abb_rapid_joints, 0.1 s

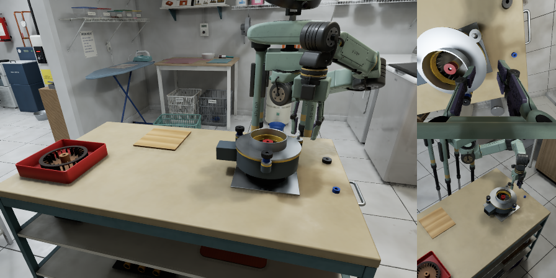R joints -55 109 68 91 69 110 153, 711 51 174, -1 -1 -100, 29 96 -1, 45. Torso joints 619. Base. Camera 1412 -30 456, -87 -26 -42, -27 96 -3
MoveAbsJ [-55.1,108.7,68.4,91.0,68.9,109.8,153.3], vmax, fine, tool0;
g_MoveTo 44.9;
Set_torso [618.9];
Set_base [0.0,0.0,0.0];

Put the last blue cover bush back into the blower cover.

MoveAbsJ [-57.5,108.4,70.2,87.7,71.2,109.5,151.0], vmax, fine, tool0;
